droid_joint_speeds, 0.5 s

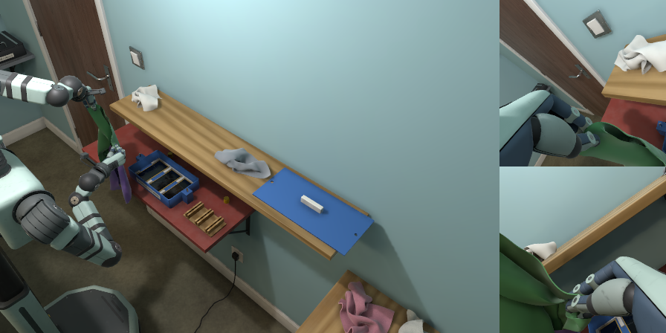R joints 22 8 110 129 -63 44 -113, 453 69 1086, 52 85 -7, 85 -52 1, 0, tips 12 33 106, 18 41 105, 2 42 107, -11 38 102. L joints 170 -6 44 102 75 -42 45, 442 132 1253, 18 2 -98, -45 -89 -10, 0, tips 12 -32 105, 18 -42 105, 3 -38 105, -11 -39 102. Torso joints 771. Base. Camera -49 -1132 2116, 53 50 -69, 69 -72 1

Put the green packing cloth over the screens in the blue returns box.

[0.10, 0.18, 0.06, 0.12, 0.18, 0.25, 0.15, 1.00, 0.000, 0.000, 0.000, 0.000, 0.000, 0.000, 0.000, 0.000, 0.000, 0.000, 0.000, 0.000, -0.02, 0.16, 0.12, 0.12, -0.01, 0.17, -0.06, 1.00, 0.000, 0.000, 0.000, 0.000, 0.000, 0.000, 0.000, 0.000, 0.000, 0.000, 0.000, 0.000, 0.001, 0.000, 0.000, 0.000]
